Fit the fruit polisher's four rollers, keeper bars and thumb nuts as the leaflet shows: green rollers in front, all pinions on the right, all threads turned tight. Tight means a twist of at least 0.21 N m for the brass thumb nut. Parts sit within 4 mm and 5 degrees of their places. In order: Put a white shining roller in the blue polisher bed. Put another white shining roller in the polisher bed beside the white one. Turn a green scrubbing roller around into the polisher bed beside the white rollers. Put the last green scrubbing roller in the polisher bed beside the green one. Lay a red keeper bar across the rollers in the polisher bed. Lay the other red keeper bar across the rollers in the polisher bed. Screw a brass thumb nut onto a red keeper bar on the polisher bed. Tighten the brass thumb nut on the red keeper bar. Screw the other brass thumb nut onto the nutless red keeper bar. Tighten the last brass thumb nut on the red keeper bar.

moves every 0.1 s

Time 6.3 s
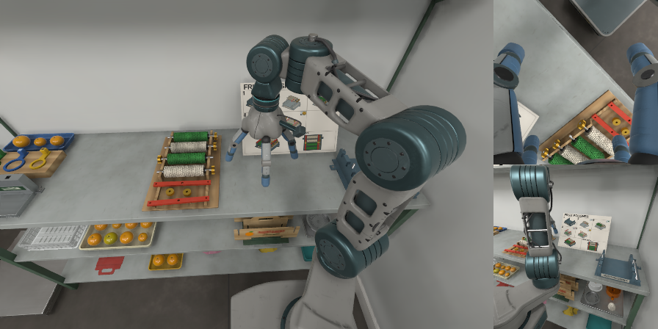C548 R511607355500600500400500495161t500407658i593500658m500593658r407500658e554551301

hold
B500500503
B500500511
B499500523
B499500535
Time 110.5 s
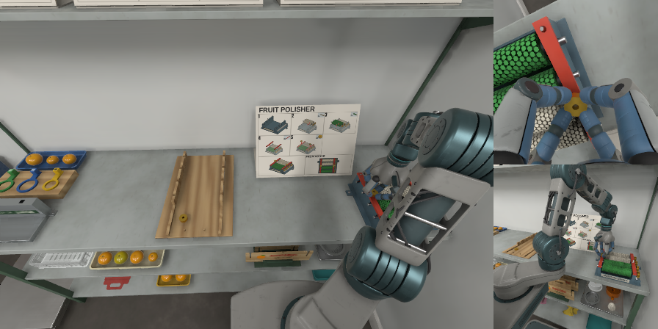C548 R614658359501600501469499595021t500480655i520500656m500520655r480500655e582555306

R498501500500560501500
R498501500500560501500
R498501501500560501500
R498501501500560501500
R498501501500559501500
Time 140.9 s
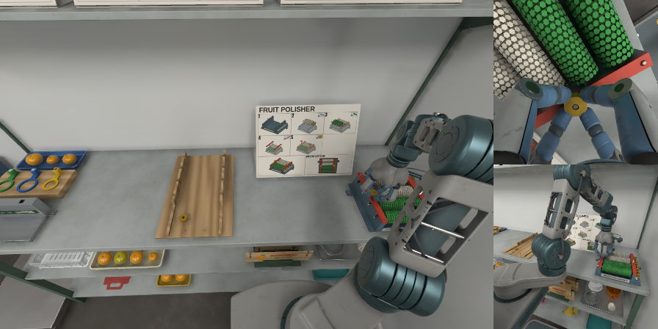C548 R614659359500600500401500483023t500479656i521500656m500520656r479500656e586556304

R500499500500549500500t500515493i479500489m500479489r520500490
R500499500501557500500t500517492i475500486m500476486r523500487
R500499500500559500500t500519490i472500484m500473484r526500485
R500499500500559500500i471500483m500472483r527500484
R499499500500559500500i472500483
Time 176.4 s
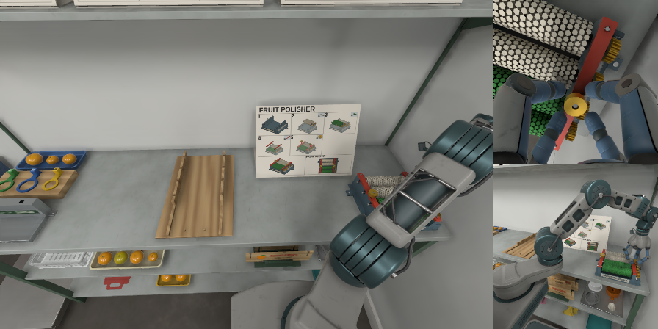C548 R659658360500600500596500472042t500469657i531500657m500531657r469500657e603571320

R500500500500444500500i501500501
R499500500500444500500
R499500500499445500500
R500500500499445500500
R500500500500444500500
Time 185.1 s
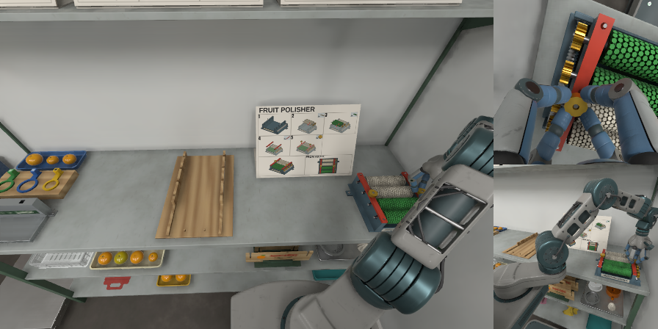C548 R659659360500600500412500547023t500479656i522500657m500520656r480500656e608571314

R499498500500547500500t500514493i480500489m500481489r520500489
R499498500500553500500t500516492i476500487m500477487r523500487
R499498500500555500500t500518491i474500485m500474485r526500485
R499498500501556500500t500519490i472500483m500473484r528500483
R499498500501556501500
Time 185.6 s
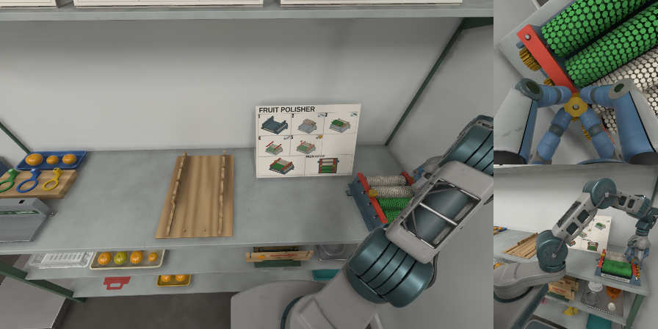C548 R659659360500600500487500599022t500479656i521500656m500520656r480500656e607570315

R499498500500556501500
R499498500500555500500t500518490i473499484
R499498500500555500500
R499498501500556500500
R499498501500556500500
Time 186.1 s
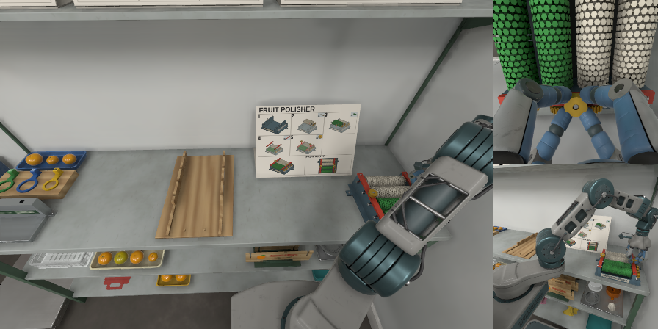C548 R659659360500600500578500562022t500479656i521500656m500520656r480500656e605571318

R499498501501556500500
R499498501501555500500
R499498501501555500500
R499498501500556500500i472499483r528499483
R499498501500556500500
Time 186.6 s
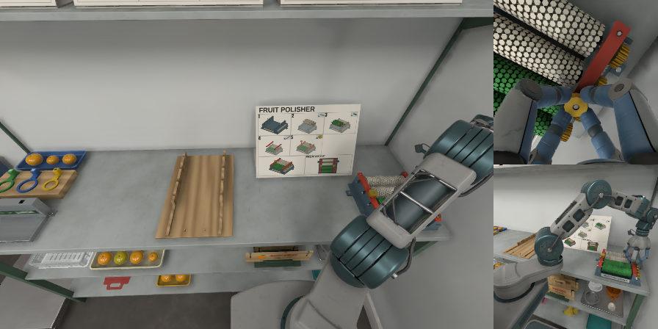C548 R659659360500600500594500465022t500480656i521500656m500520656r480500656e603572320

R499498501501555500500
R500498501501555500500
R500498501500543500500
R500498501500522500500
hold
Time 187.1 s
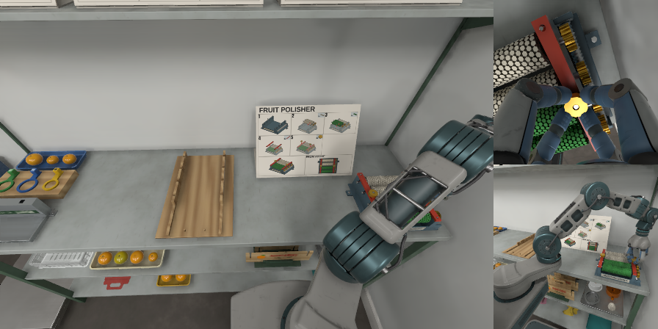C548 R659659360500600500540500408022t500480656i521500656m500520656r480500656e602573322

hold
hold
R500498501500497499500t500509496i485499493m500485493r515499493
R500498501500494499500t500499500i499500500m500499500r499500500
R500498501501485500500t500498500i502500500m500502500r498500500
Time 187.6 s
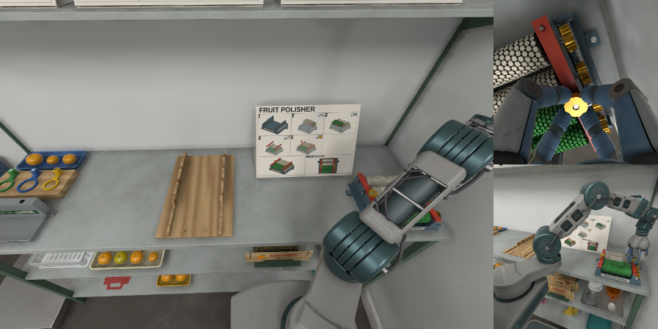C548 R659659360500600500542500409023t500479656i522500657m500521657r480500656e601573322

R500499501501474500500t500496500i504500500m500504500r496500500
R500499501500460500500t500492500i508500500m500508500r492500500
R500500500500450500500t500492501i508500500m500509500r490500500
R500500500500445500500m500509500r493500501
R500500499500444500500m500504501
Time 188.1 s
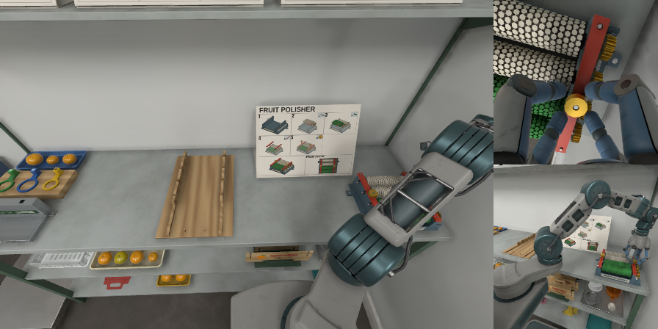C548 R659658361500600501592500462042t500470657i530500657m500531657r470500657e603572320

R500500500500444499500m500501500
R500500500500445499500t500499500e506498494
R500500500499445500500m500499500
R500500499499445500500
R499500500500444500500
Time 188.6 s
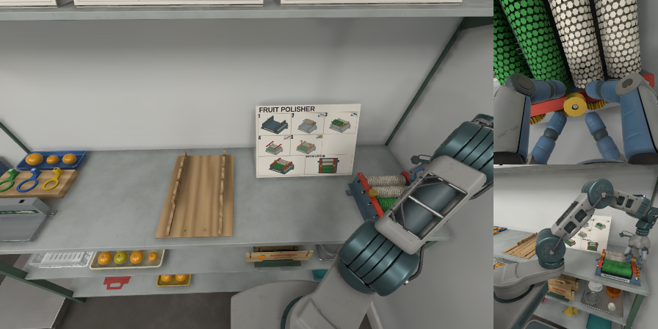C548 R659658361500600500581500559044t500469657i531500657m500532657r469500658e605571318

R499499500500444500500
R501499499500445500500
R500500500500445500500
R500500500500444500500
R500500500500444499500
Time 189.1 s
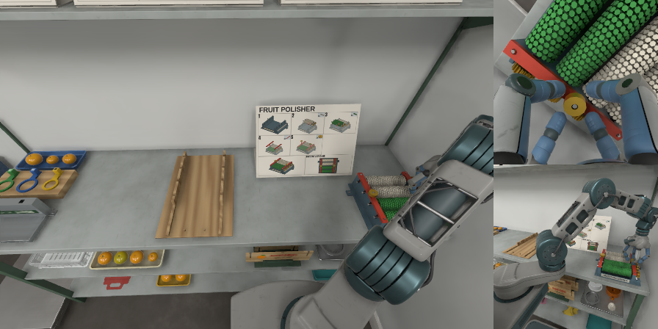C548 R659658360500600501490499600044t500469657i531500657m500532657r469500658e607570315

R500500500500445499500
R499500500499445499500
R500500500499444500500
R500500500500448500500
R500500500500468500500
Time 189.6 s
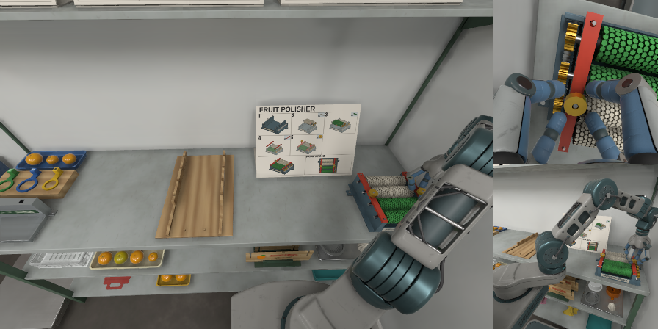C548 R659658360500600500411500545044t500469657i531500657m500532657r469500658e609571314

R500499500500488500500
hold
R500500500
Rt500505500i495500500m500494500r506500500
Rt500511500i489500500m500488500r512500500
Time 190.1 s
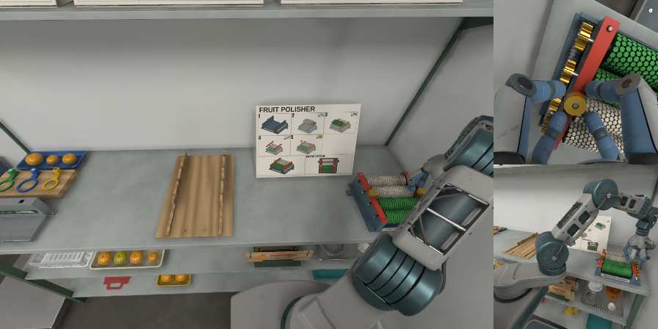C548 R659658360500600500406500535040t500471657i529500657m500529658r471500658e609571313

Rt500511501i489500501
Rt500503499i496500499m500495498r506500498
Rt500510495i485500493m500484492r516500492
Rt500512493i481500489m500481489r520500489
R500500500500502500500t500514493i478500488m500479489r522500488
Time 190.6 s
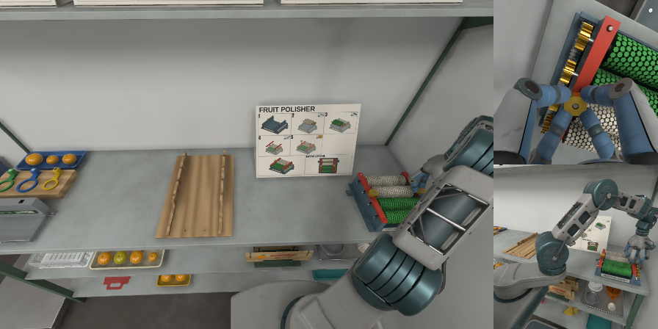C548 R659658360500600500407500536023t500478656i521500656m500520656r480500656e609571313

R500499500500514500500t500519489i471500482m500472483r529500482
R500499500500528500500t500521488i469500480m500470481r531500480
R500499500500541500500i468500479m500469480r532500479
R500499500500550500500t500521488r532500478
R500499500500555500500i467500478m500468479r533500478
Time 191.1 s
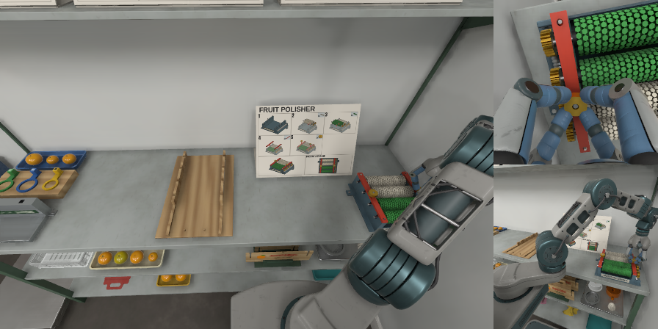C548 R659658361500600500449500586021t500479656i521500656m500519656r481500656e608571315

R499499500500556500500
R499499500500556500500
R499499500500555500500e498499502
R499499500500555500500
R499499500500556501500
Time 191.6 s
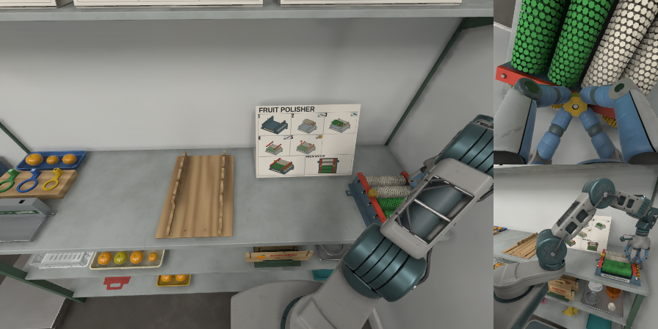C548 R659659361500600500547500588021t500479656i521500656m500519656r480500656e606571317

R499499500500556501500
R499499500500555500500
R499499500500555500500
R499499501501556500500
R499499501501556500500
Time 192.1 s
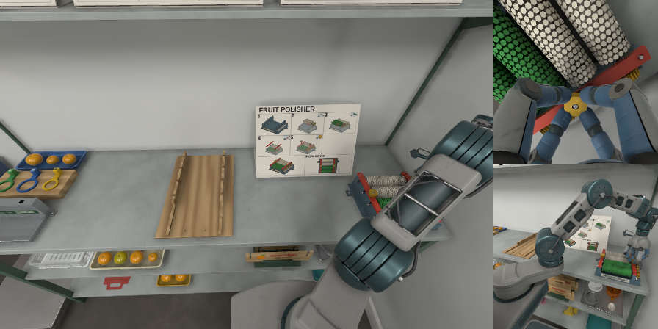C548 R659659360500600500600500505021t500479656i521500656m500519656r480500656e604571319

R499499501500556500500
R499499501500555501500
R499499501501555500500
R499499501501555500500
R499499501500552500500
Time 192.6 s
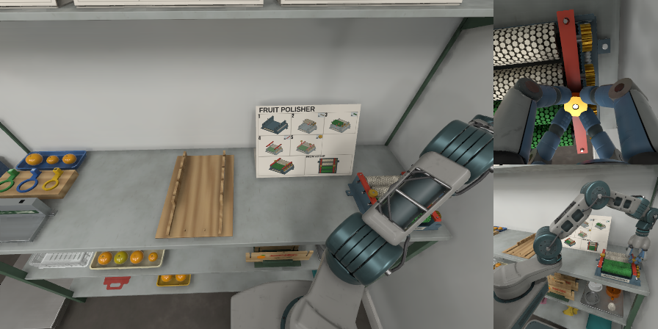C548 R659659360500600500557500418021t500479656i521500656m500519656r481500656e602572321

R499499502500533500500
hold
hold
hold
R500498501500498500500t500511495i482499491m500483491r518499491
R500498501500494500500t500499500i501500500m500499500r501500500
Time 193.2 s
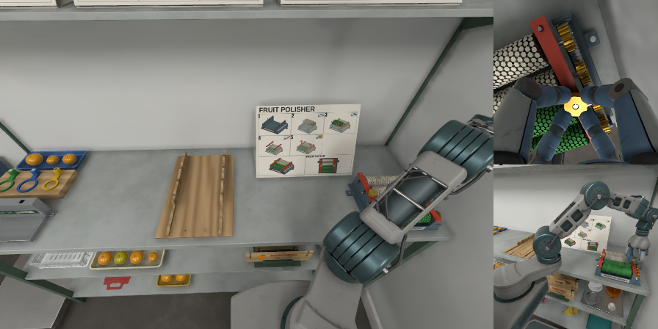C548 R659659360500600500540500408022t500479656i521500656m500520656r480500656e602573322

R500499501501485500500t500498500i502500500m500502500r498500500
R499499501501474500500t500496500i504500500m500504500r496500500
R500500501500460500500t500493500i507500500m500508500r492500500
R500500501500450499500t500493501i508500500m500509500r490500500
R500500500500445500500i506500501m500509501r493500501
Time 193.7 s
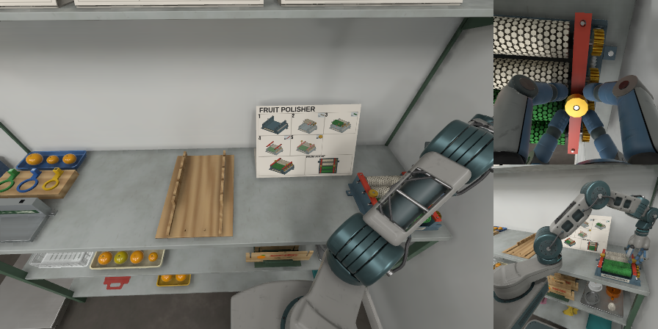C548 R659659361500600500583500444037t500472656i528500656m500528657r473500657e602572321

R500499500500444500500t500497501m500505501
R501500499500444500500m500501501
R500500500500445500500r499500500
R500500500500445500500
R500500500500444499500
